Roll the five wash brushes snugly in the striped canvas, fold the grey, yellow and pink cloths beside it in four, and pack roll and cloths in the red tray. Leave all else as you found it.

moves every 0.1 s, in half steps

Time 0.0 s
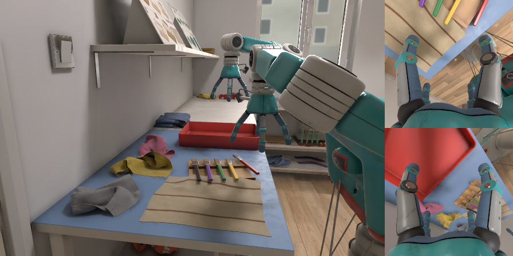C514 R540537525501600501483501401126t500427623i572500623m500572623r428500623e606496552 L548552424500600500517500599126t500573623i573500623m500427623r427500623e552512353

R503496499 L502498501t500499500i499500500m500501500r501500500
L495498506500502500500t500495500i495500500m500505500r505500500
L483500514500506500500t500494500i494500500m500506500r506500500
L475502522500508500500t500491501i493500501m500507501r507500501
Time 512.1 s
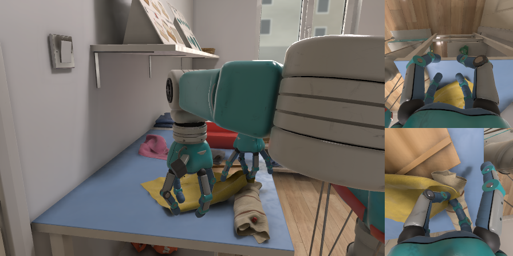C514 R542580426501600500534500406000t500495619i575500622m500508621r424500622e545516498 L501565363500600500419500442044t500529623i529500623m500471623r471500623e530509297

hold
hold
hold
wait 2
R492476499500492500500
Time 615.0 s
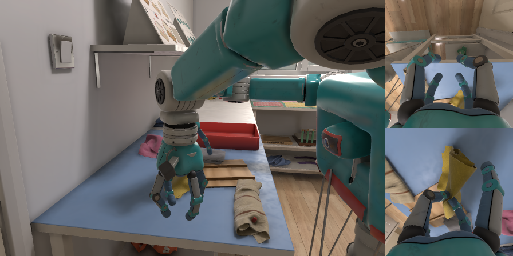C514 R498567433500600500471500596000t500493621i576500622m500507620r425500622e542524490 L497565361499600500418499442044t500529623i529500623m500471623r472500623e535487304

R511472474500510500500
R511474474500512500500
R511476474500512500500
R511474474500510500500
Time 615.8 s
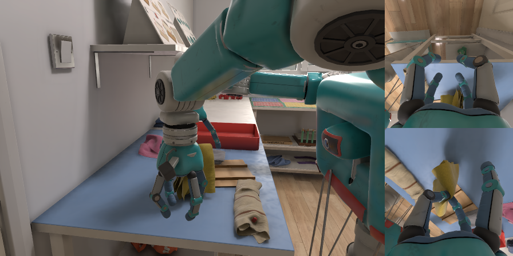C514 R502557421501600500487500599000t500493621i576500622m500507620r425500622e540517482 L497565361499600500418499442044t500529623i529500623m500471623r472500623e535487304

R509480469499512502500
R509482469500510500500
R508482468500510500500
R508482468500510500500
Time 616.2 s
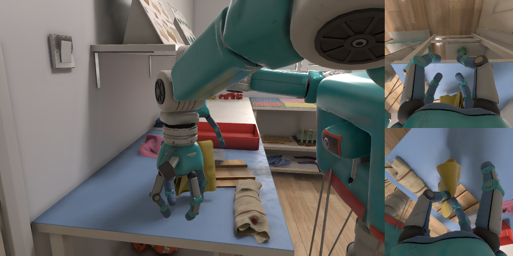C514 R504554415500600500495500600000t500493621i576500622m500507620r425500622e539513477 L497565361499600500418499442044t500529623i529500623m500471623r472500623e535487304

R508484466500510500500
R507486466500512500500
R505488465499512502500
R505490465499510502500
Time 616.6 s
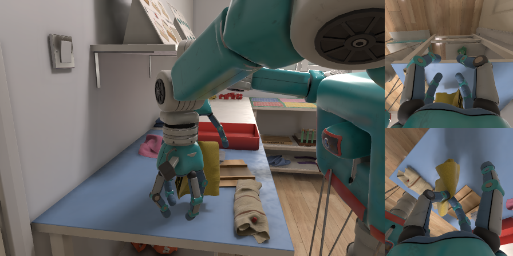C514 R505551407500600500503500600000t500493621i576500622m500507620r425500622e539512470 L497565361499600500418499442044t500529623i529500623m500471623r472500623e535487304

R505490465500510500500
R504490467500510500500
R503494479
R501496494
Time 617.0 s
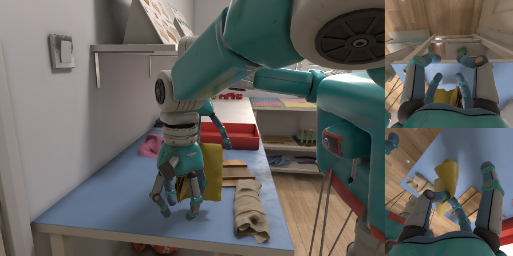C514 R505550401500600500510500600000t500493621i576500622m500507620r425500622e539511464 L497565361499600500418499442044t500529623i529500623m500471623r472500623e535487304

hold
hold
hold
hold
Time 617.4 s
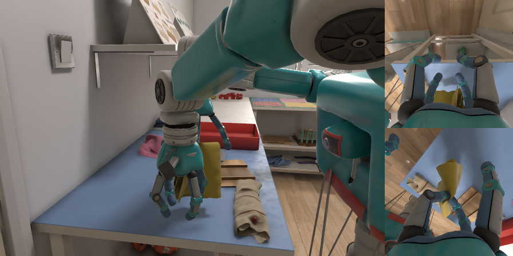C514 R505550401500600500510500600000t500493621i576500622m500507620r425500622e539511464 L497565361499600500418499442044t500529623i529500623m500471623r472500623e535487304

hold
hold
hold
hold
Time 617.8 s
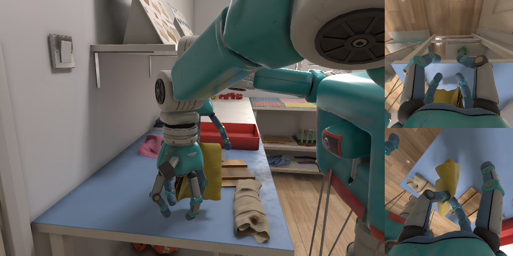C514 R505550401500600500509500600000t500493621i576500622m500507620r425500622e539511464 L497565361499600500418499442044t500529623i529500623m500471623r472500623e535487304

hold
hold
hold
hold
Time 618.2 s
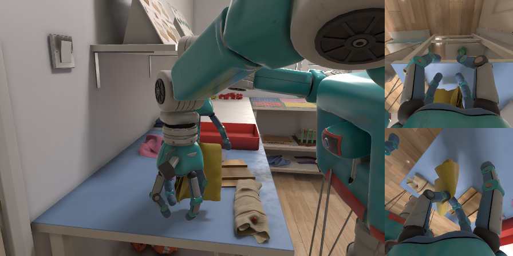C514 R505550401500600500509500600000t500493621i576500622m500507620r425500622e539511464 L497565361499600500418499442044t500529623i529500623m500471623r472500623e535487304

hold
hold
hold
hold
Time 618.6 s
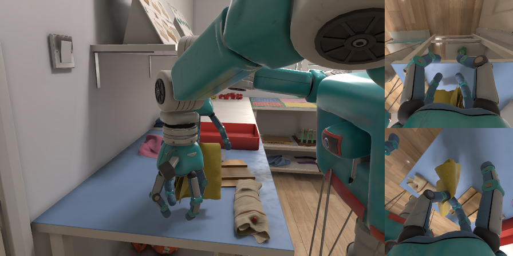C514 R505550401500600500509500600000t500493621i576500622m500507620r425500622e539511464 L497565361499600500418499442044t500529623i529500623m500471623r472500623e535487304

hold
hold
hold
hold
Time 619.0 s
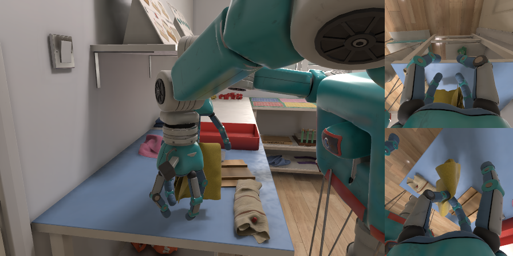C514 R505550401500600500509500600000t500493621i576500622m500507620r425500622e539511464 L497565361499600500418499442044t500529623i529500623m500471623r472500623e535487304

hold
hold
hold
hold
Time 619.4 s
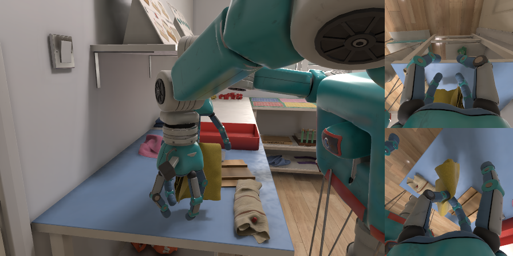C514 R505550401500600500509500600000t500493621i576500622m500507620r425500622e539511464 L497565361499600500418499442044t500529623i529500623m500471623r472500623e535487304

hold
hold
hold
hold
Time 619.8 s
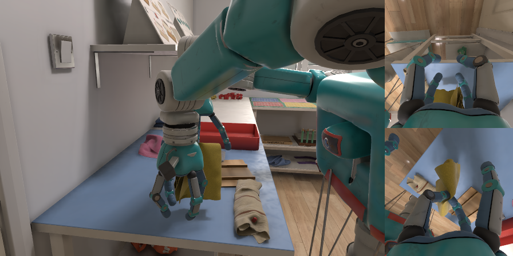C514 R505550401500600500509500600000t500493621i576500622m500507620r425500622e539511464 L497565361499600500418499442044t500529623i529500623m500471623r472500623e535487304

hold
hold
hold
hold
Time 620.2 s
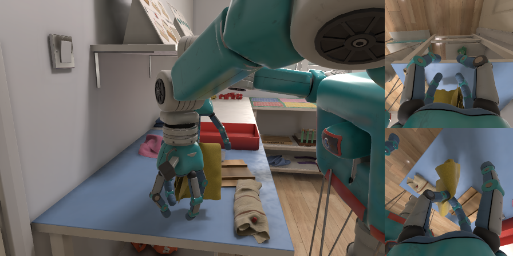C514 R505550401500600500509500600000t500493621i576500622m500507620r425500622e539511464 L497565361499600500418499442044t500529623i529500623m500471623r472500623e535487304

hold
hold
hold
hold
hold
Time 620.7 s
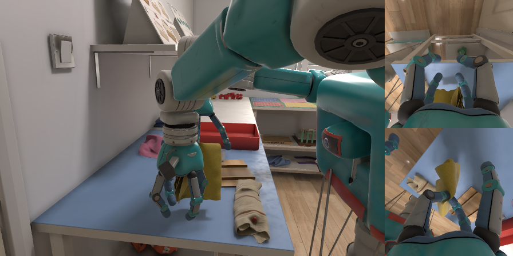C514 R505550401500600500509500600000t500493621i576500622m500507620r425500622e539511464 L497565361499600500418499442044t500529623i529500623m500471623r472500623e535487304

hold
R510498493500502500500
R516500488
R521502483
R520502485
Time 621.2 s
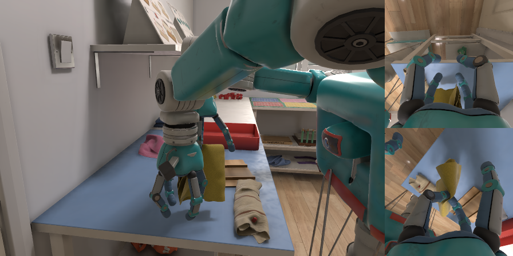C514 R508551399500600500510500599000t500493621i576500622m500507620r425500622e539511463 L497565361499600500418499442044t500529623i529500623m500471623r472500623e535487304

R519504487
R521506487
R520510489
R517512490
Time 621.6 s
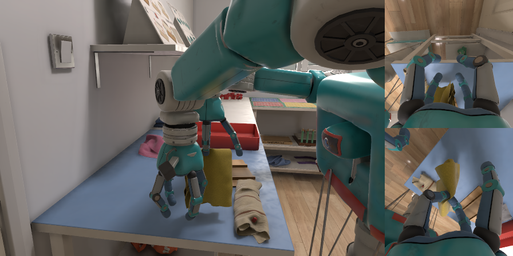C514 R512552396500600500510500599000t500493621i576500622m500507620r425500622e539512463 L497565361499600500418499442044t500529623i529500623m500471623r472500623e535487304

R512514492
R509516495
R500516500
R492516503
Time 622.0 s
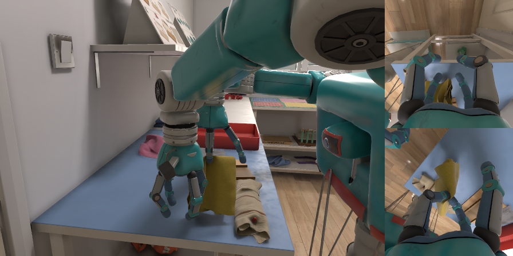C514 R513556395500600500510500599000t500493621i576500622m500507620r425500622e539515463 L497565361499600500418499442044t500529623i529500623m500471623r472500623e535487304

R486514507
R485510509
R483508510
R483506510
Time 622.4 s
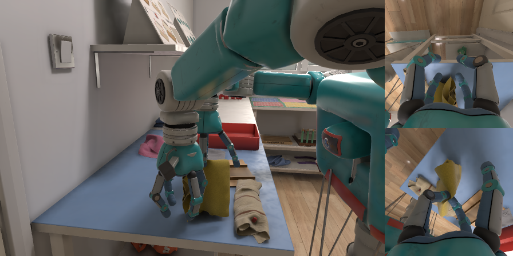C514 R509559397500600500510500599000t500493621i576500622m500507620r425500622e539516463 L497565361499600500418499442044t500529623i529500623m500471623r472500623e535487304

R484504512
R483502514
R485502515
R486504516
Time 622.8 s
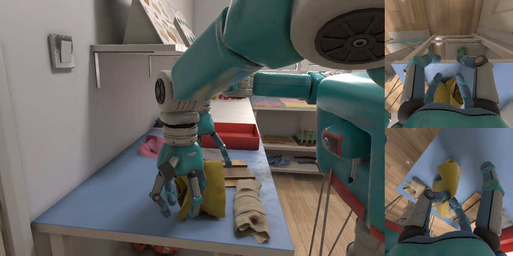C514 R505561400500600500510500599000t500493621i576500622m500507620r425500622e539517464 L497565361499600500418499442044t500529623i529500623m500471623r472500623e535487304

R489504519
R491504520
R493502521e498496514
R495502522
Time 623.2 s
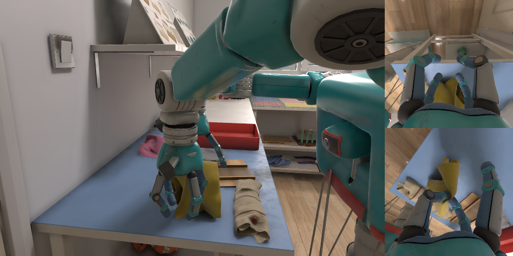C514 R503562404500600500510500599000t500493621i576500622m500507620r425500622e539518467 L497565361499600500418499442044t500529623i529500623m500471623r472500623e535487304

R497502523
R498502519
R499500513
hold
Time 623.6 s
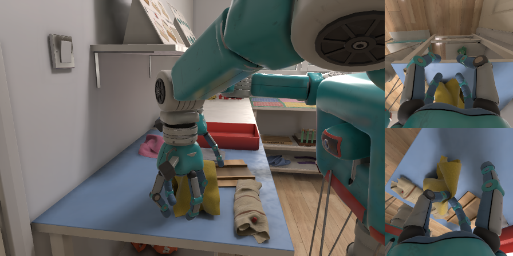C514 R502563408500600500510500599000t500493621i576500622m500507620r425500622e539518471 L497565361499600500418499442044t500529623i529500623m500471623r472500623e535487304

hold
hold
hold
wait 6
R504496511
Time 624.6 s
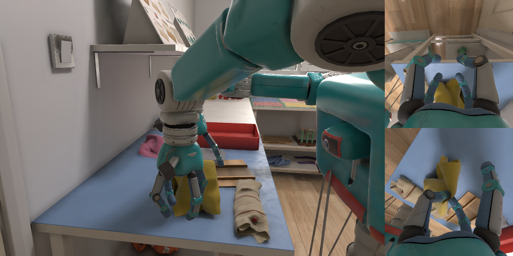C514 R502563408500600500510500599000t500493621i576500622m500507620r425500622e539518471 L497565361499600500418499442044t500529623i529500623m500471623r472500623e535487304

R505496522
R503496528
R504498526
R506498525
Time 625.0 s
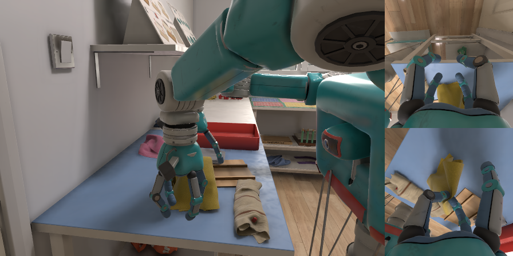C514 R503563414500600500510500599000t500493621i576500622m500507620r425500622e539518476 L497565361499600500418499442044t500529623i529500623m500471623r472500623e535487304

R506498525502500501500
R506500527
R506502525
R508502526
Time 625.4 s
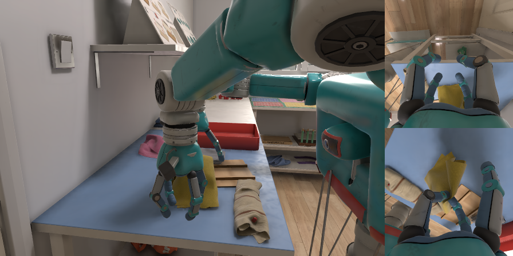C514 R504564419500600500510500599000t500493621i576500622m500507620r425500622e540519481 L497565361499600500418499442044t500529623i529500623m500471623r472500623e535487304

R509502524
R509504524
R510506522
R510506522
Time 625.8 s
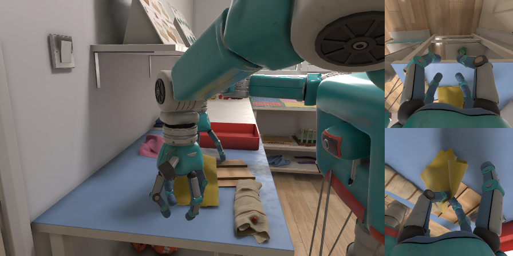C514 R505565424500600500510500599000t500493621i576500622m500507620r425500622e541520487 L497565361499600500418499442044t500529623i529500623m500471623r472500623e535487304

R510506522
R510506522
R510508522
R508508521
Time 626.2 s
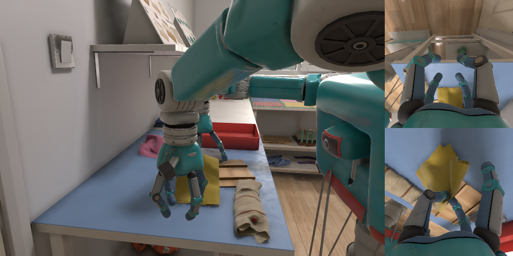C514 R507568429500600500510500599000t500493621i576500622m500507620r425500622e542522492 L497565361499600500418499442044t500529623i529500623m500471623r472500623e535487304

R508508521
R510508522
R511508520
R508504512
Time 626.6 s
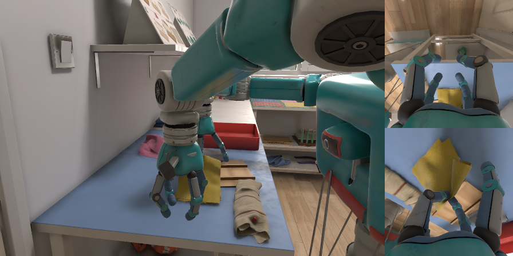C514 R509570433500600500510500599000t500493621i576500622m500507620r425500622e544524496 L497565361499600500418499442044t500529623i529500623m500471623r472500623e535487304

hold
hold
hold
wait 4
Re502488501
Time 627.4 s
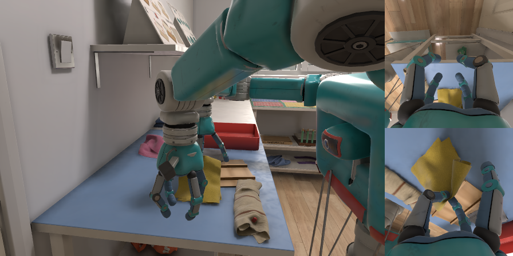C514 R509570434500600500510500599000t500493621i576500622m500507620r425500622e544524497 L497565361499600500418499442044t500529623i529500623m500471623r472500623e535487304

Re503470503
Re502456501
Re501458498
Re504454500
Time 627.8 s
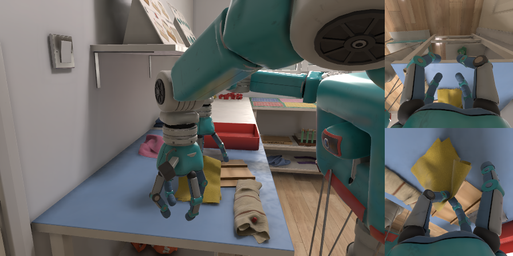C514 R509570434500600501510499599000t500493621i576500622m500507620r425500622e544516497 L497565361499600500418500442044t500529623i529500623m500471623r472500623e535487304

R506500507498506499500e508466508
R511504516498514499500
R515510524500516500500
R515508526500514500500
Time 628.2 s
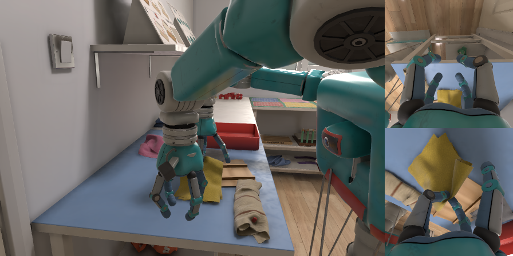C514 R511572437500600500519500598000t500493621i576500622m500507620r425500622e546512500 L497565361499600500418500442044t500529623i529500623m500471623r472500623e535487304

R516508527500512500500
R517508525500512500500
R518508523500512500500e516468518 Le500502500
R521508522500510500500e521412503
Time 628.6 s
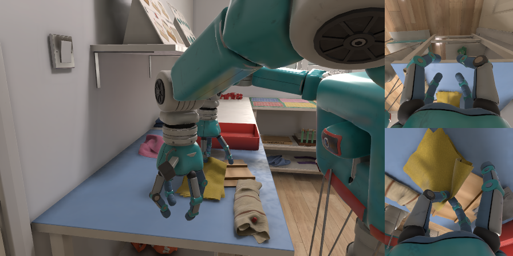C514 R514574443500600500527500596000t500493621i576500622m500507620r425500622e549510505 L497565361499600500418499442044t500529623i529500623m500471623r472500623e535487304

R521504522500512500500e524384485
R522502525500514500500e527390475
R522504525501514498500e525408469
R523506523501514498500e521428468
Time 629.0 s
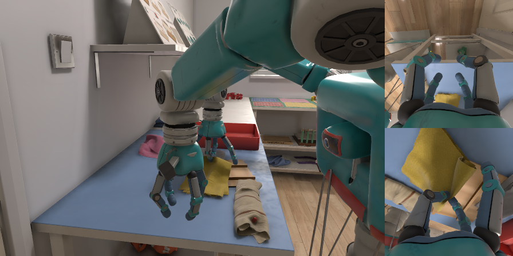C514 R518576448500600500537499593000t500493621i576500622m500507620r425500622e554488501 L497565361499600500418499442044t500529623i529500623m500471623r472500623e535487304

R525502522500514500500e522438470
R527502523500514500500e523446473
R525500522500514500500e520454474
R525500522500514500500e519460476
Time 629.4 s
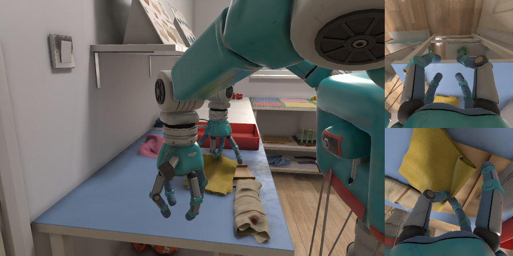C514 R523576453500600500547500588000t500493621i576500622m500507620r425500622e559476495 L497565361499600500418499442044t500529623i529500623m500471623r472500623e535487304

R525500522500512500500e518466479
R526500520501512498500e516472483
R519498515e512480488
R510498507500504500500
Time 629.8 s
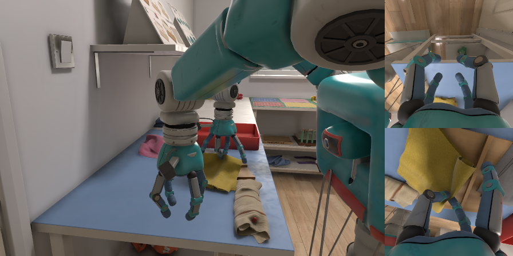C514 R527577457500600500552499585000t500493621i576500622m500507620r425500622e563469491 L497565361499600500418499442044t500529623i529500623m500471623r472500623e535487304

hold
hold
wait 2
R504498502500498500500
R512498508500490500500
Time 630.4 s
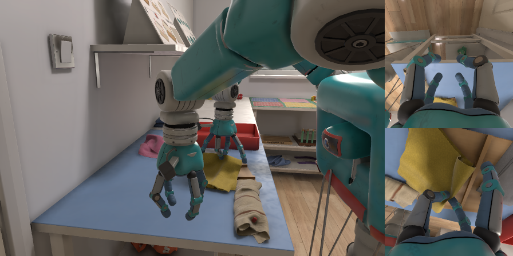C514 R527577457500600500553500585000t500493621i576500622m500507620r425500622e563469491 L497565361499600500418499442044t500529623i529500623m500471623r472500623e535487304

R523500517500480500500
R525500522499480502500
R525498522499484502500
R525498522500486500500
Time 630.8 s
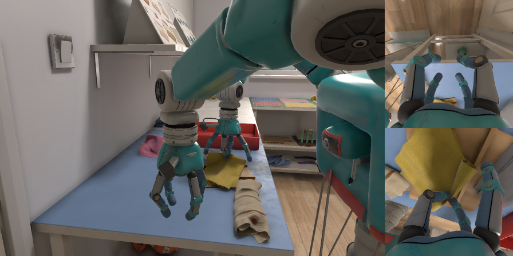C514 R532577461500600500541500591000t500493621i576500622m500507620r425500622e566468496 L497565361499600500418499442044t500529623i529500623m500471623r472500623e535487304

R525498522500486500500
R525498522500486500500
R524498524501486498500
R522498525500492496500
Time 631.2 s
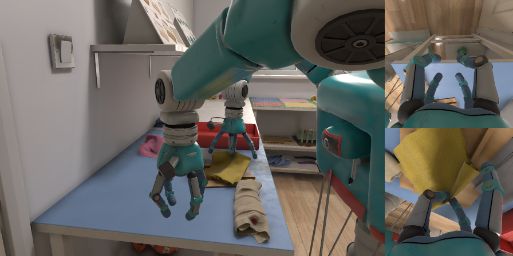C514 R537577466501600500531500595000t500493621i576500622m500507620r425500622e569468501 L497565361499600500418499442044t500529623i529500623m500471623r472500623e535487304

R522498525500496491500
R522498525498498490500
R522498525498500490500e515522544
R522496525500500491500e517528551
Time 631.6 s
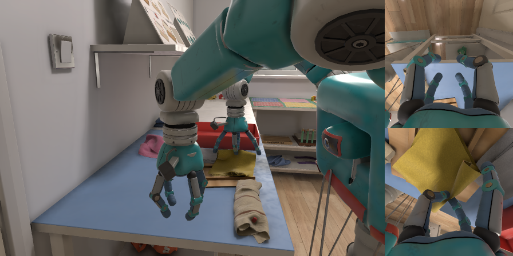C514 R542577472507600499530499596000t500493621i576500622m500507620r425500622e573471509 L497565361499600500418499442044t500529623i529500623m500471623r472500623e535487304

R519496526500498491500e517530549
R516498527499498493500e519530546
R516500527499500493500e522530545
R518500528499500493500e523530541
